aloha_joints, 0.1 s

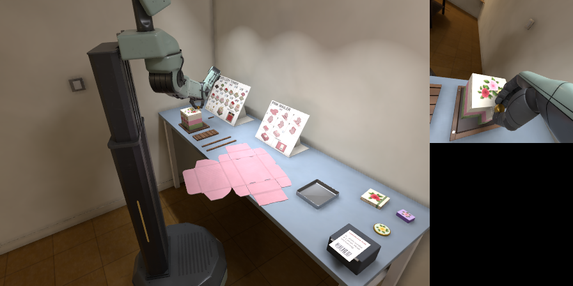R joints -67 59 40 37 -103 -93, 237 661 147, 0 0 -100, -97 23 0, 20, tips 19 36 149, 31 74 150, 9 76 150, -13 49 80. Torso joints 628. Base. Camera 138 -1033 824, 10 86 -50, 99 -15 -5
[-1.163, 1.024, 0.693, 0.654, -1.795, -1.626, 0.17, 0.019, 0.036, 0.149, 0.031, 0.074, 0.150, 0.009, 0.076, 0.150, -0.013, 0.049, 0.080, 0.628, 0.000, 0.000, 0.000]

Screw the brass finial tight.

[-1.164, 1.028, 0.688, 0.653, -1.794, -1.628, 0.15, 0.019, 0.040, 0.148, 0.031, 0.072, 0.149, 0.009, 0.075, 0.149, -0.013, 0.049, 0.079, 0.628, 0.000, 0.000, 0.000]
